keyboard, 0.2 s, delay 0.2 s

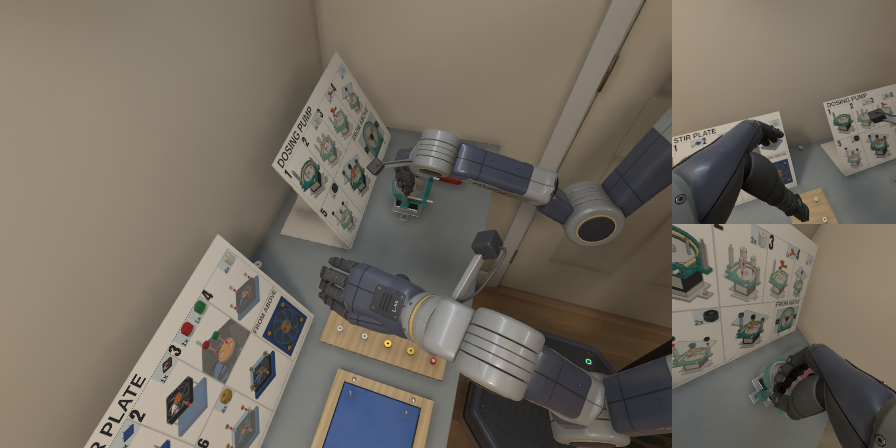R 96 701 607, 0 100 0, -13 0 99, 12, tips 16 33 125, 24 60 125, 6 60 125, -10 40 63, -21 39 57. L 1 528 281, -10 83 55, 92 29 -27, 96, tips 15 12 123, 21 -106 124, 4 -106 125, -13 -107 122, -28 -104 102. Base. Camera 1635, -8 81 59, 100 9 0

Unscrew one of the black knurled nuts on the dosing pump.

R> d1 f1 w1 q24 x12 ring 0 0 -2 little -1 0 -2
